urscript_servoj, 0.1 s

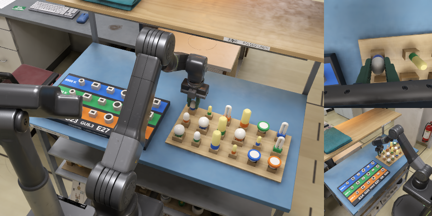R joints 1 57 67 0 56 2, 665 -73 913, 0 0 -100, -4 -100 0, 25. Torso joints 527. Base. Camera -411 -335 1997, 66 25 -71, 36 -93 1
servoj([0.0149, 0.9975, 1.1713, 0.0041, 0.9701, 0.0272])
rq_move(197)
set_torso([0.527])
set_base([0.000, 0.000, 0.0000])

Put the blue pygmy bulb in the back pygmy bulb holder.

servoj([0.0142, 0.9877, 1.1721, 0.0041, 0.9790, 0.0280])
rq_move(255)
set_base([0.000, 0.000, 0.0002])
